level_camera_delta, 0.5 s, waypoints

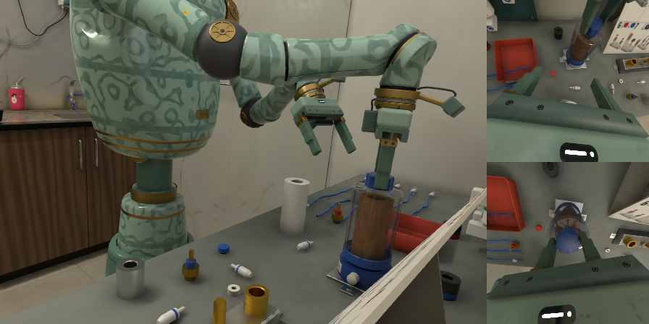R 252 146 574, -1 100 0, -33 0 -94, 45. L 206 126 729, 35 74 -58, -85 0 -52, 95. Base. Camera 1144, 2 23 97, 100 -8 0

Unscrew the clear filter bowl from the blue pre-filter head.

R500500500500440500517 L500500500 B500500500
